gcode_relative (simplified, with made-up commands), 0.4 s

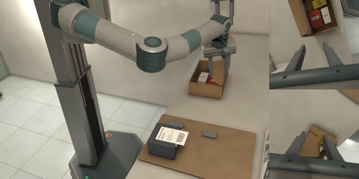R 687 -62 188, 5 24 -97, -97 -20 -11, 56. L 700 271 294, 11 -19 -98, -94 30 -16, 56. Base. Camera 678 -1174 843, -29 78 -55, 96 28 -10

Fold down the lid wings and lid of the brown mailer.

T1 G91 G1 X0.0 Y-0.4 Z0.0
T2 G91 G1 X25.3 Y0.8 Z-85.2 A-2.6 B4.6 C-6.7 S56.5
